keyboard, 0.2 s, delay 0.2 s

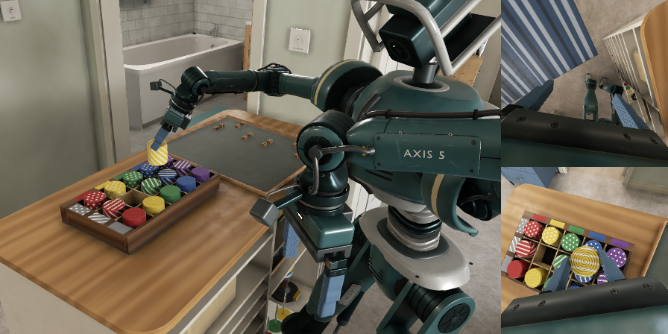R -234 500 1087, -52 86 -1, -2 0 100, 54. L 104 406 455, 0 100 0, -31 0 95, 110. Base. Camera 659, 3 46 89, 100 -6 0

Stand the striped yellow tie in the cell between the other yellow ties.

R> a14 f1 s47 q5 x6
